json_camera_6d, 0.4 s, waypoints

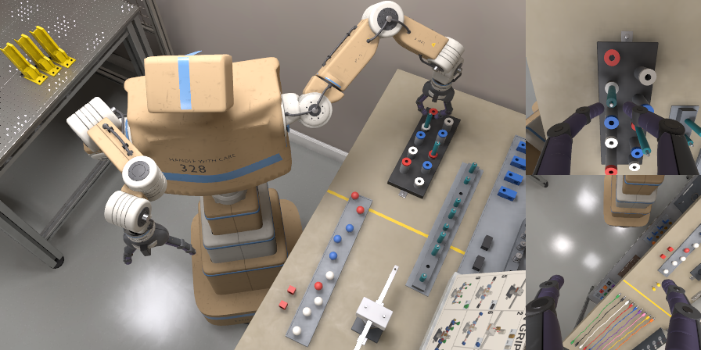R -236 184 1196, 8 49 87, 99 -15 -1, 126, tips 0 -74 146, 0 74 147. L 538 -197 1671, 9 49 87, 88 36 -29, 24, tips 0 21 146, 0 -20 147. Base. Camera 2365, -8 -49 -87
{"right": {"position": [-0.236, 0.184, 1.196], "rotation": [-0.121, -0.861, 0.495, 0.989, -0.145, -0.011], "gripper": 0.126, "thumb": [0.000, -0.074, 0.146], "index": [0.000, 0.074, 0.147]}, "left": {"position": [0.538, -0.197, 1.671], "rotation": [0.458, -0.793, 0.403, 0.885, 0.362, -0.294], "gripper": 0.024, "thumb": [0.000, 0.021, 0.146], "index": [0.000, -0.020, 0.147]}, "base": [0.000, 0.000, 0.000]}

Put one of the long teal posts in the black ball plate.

{"right": {"position": [-0.236, 0.184, 1.196], "rotation": [-0.121, -0.860, 0.495, 0.989, -0.146, -0.013], "gripper": 0.126, "thumb": [0.000, -0.074, 0.146], "index": [0.000, 0.074, 0.147]}, "left": {"position": [0.528, -0.141, 1.612], "rotation": [0.458, -0.792, 0.404, 0.885, 0.363, -0.292], "gripper": 0.025, "thumb": [0.000, 0.021, 0.146], "index": [0.000, -0.020, 0.147]}, "base": [0.000, 0.000, 0.000]}
